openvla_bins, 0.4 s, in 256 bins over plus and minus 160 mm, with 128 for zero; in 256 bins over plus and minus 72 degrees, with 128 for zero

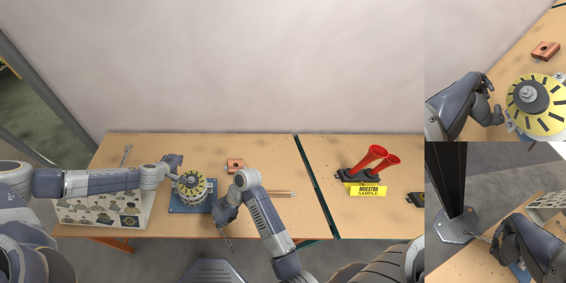R 60 311 651, 22 65 73, -89 45 -13, 0, tips 17 40 106, 19 51 108, 7 44 64, -10 42 57, -21 41 52. L -153 131 765, 3 53 85, -25 82 -51, 20, tips 17 -22 107, 17 -71 108, 6 -43 74, -10 -40 66, -22 -39 59. Base. Head 0 50. Camera 837, 0 -64 -77

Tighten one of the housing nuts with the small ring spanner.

124 148 149 128 119 129 19 128 120 129 127 139 129 128 128 134 128 127 134 128 127 133 128 128 128 128 128 128 54 128 128 128 128 128 128 128 128 128 128 128 128 128 128 128 128 128 128 128 128
